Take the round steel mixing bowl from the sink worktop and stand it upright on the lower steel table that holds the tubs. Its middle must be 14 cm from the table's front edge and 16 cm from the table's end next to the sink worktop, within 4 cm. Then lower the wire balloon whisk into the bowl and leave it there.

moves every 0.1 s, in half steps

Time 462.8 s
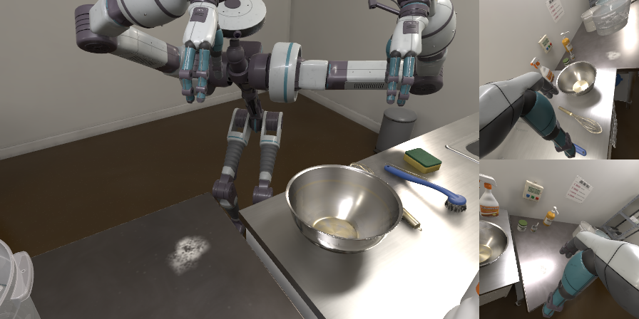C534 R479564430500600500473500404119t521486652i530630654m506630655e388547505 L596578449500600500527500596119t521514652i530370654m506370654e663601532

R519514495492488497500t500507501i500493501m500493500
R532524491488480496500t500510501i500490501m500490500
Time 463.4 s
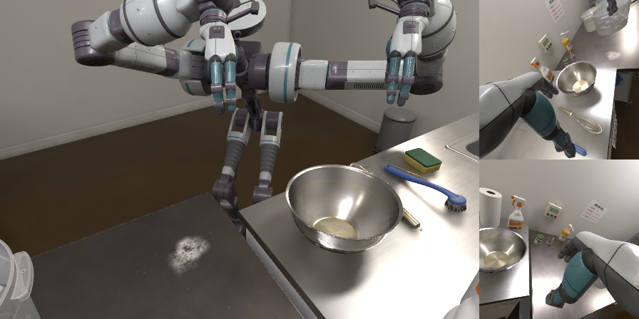C534 R492573425507599485501485401086t521504653i530611655m506611654e385556501 L596577449500600500527500596119t521514652i530370654m506370654e663601532

R551540485481466491500t500512500i500490500m500489500e482550487
R549542485481466491500t500512500i500490500m500489500
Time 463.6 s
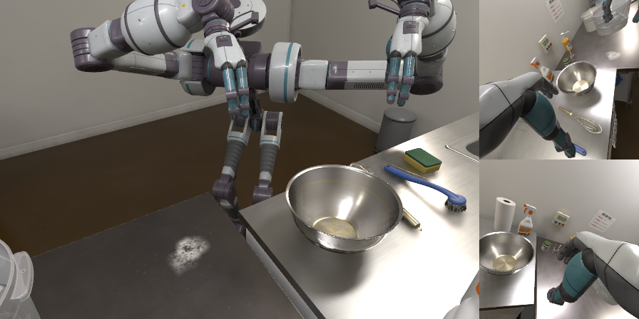C534 R498577424512597480512478403072t521512653i530604655m506604654e383561500 L596578449500600500527500596119t521514652i530370654m506370654e663601532

R549540485479466491500t500511500i500489500m500489500
R551542485479466491500t500510500i500489500m500489500
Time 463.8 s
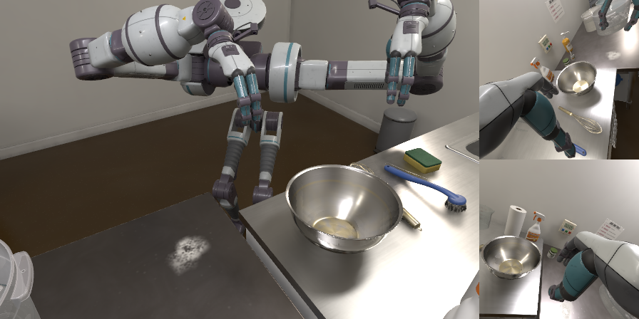C534 R503581422517595474523471407058t521518653i530597655m506597655e382567498 L596578449500600500527500596119t521514652i530370654m506370654e663601532

R551540485481468491500t500507500i500495500m500495500
R549542483481468491500t500502500i500496500m500496500
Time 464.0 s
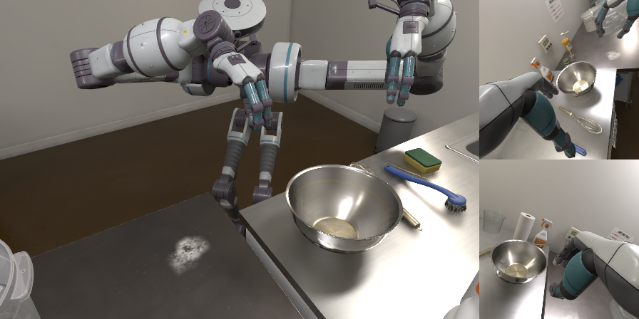C534 R508585420522593470533464413050t521523653i530593655m506593655e381574496 L596577449500600500527500596119t521514652i530370654m506370654e663601532

R547542483481466491500t500502500e492564487
R543548484481466491500t500501500i500496500
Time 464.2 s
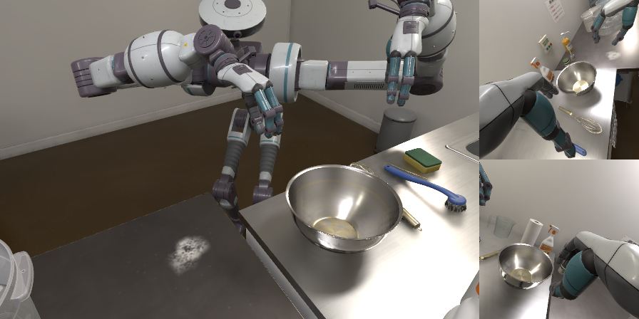C534 R514590419529590467542458420048t521523653i530592655m506592654e381580494 L596578449500600500527500596119t521514652i530370654m506370654e663601531

R539548484481466491500t500506499i500495499m500497499
R535554485481466491500t500501500i500500499m500499500
